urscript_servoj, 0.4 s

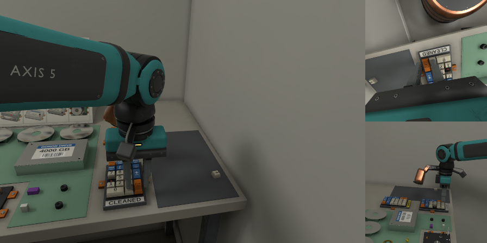R joints -12 -12 118 0 73 -39, 514 93 44, 0 0 -100, -77 64 0, 25. Camera 255 -191 379, 74 51 -45, 60 -80 7
servoj([-0.2021, -0.2081, 2.0634, 0.0028, 1.2825, -0.6787])
rq_move(197)

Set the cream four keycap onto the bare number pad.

servoj([-0.1715, -0.1786, 2.0253, 0.0019, 1.2911, -0.7307])
rq_move(104)
